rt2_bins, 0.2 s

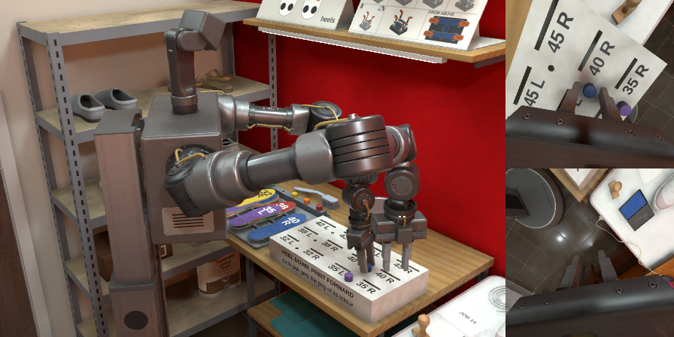R 504 -280 1025, 0 0 -100, 100 0 0, 32. L 529 17 832, 14 -12 -98, -66 -75 0, 36. Base. Camera 121 -1336 1722, 6 92 -39, 100 -8 -4

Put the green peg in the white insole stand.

0 128 128 128 128 128 128 182 128 129 135 128 128 128 171 128 128 128
